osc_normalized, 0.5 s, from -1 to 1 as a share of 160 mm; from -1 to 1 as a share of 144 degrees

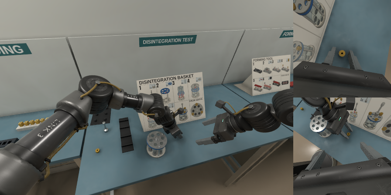R 495 -210 146, 28 55 -79, 89 -46 0, 110. L 580 -133 18, 22 -48 -85, -91 -41 0, 40. Base. Camera 137 7 585, 80 7 -59, 9 -100 0

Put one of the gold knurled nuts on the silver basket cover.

[0.000, 0.000, 0.000, 0.000, 0.000, 0.000, -1.00, 0.001, -0.001, -0.005, 0.000, 0.000, 0.000, 1.00, 0.000, 0.000, 0.000]
